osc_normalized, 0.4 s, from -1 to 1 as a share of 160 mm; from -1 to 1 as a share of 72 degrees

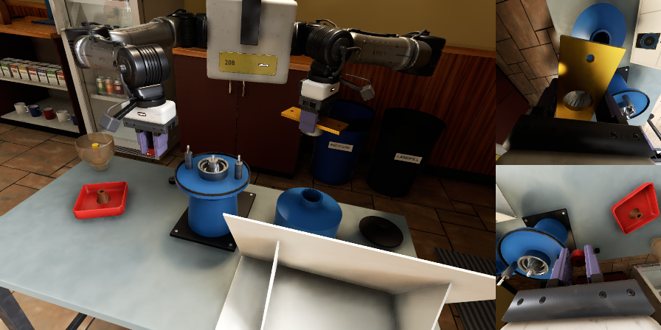R 612 -183 232, 0 0 -100, -22 -98 0, 23. L 510 178 275, 0 0 -100, 82 -58 0, 58. Camera 1156 25 552, -84 0 -54, -4 100 6

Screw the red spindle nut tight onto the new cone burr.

[-0.094, 0.575, 0.125, 0.005, 0.002, 0.504, 0.69, 0.000, 0.000, 0.000, 0.000, 0.000, 0.000, 0.00]
